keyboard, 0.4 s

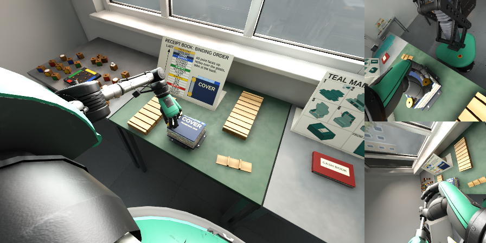R 325 105 212, -93 -26 25, 5 60 80, 19, tips 15 30 124, 24 64 125, 6 64 125, -10 40 66, -22 39 59. L -63 603 476, -1 100 0, -60 -1 80, 16, tips 18 -31 124, 25 -61 125, 6 -64 126, -10 -43 56, -22 -42 51. Base. Head 32 50. Camera 1443, -1 78 63, 100 1 0

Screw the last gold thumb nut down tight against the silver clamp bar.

R> x1 L> q2 z6 thumb 1 9 1 index 0 -7 0 middle 0 -7 0
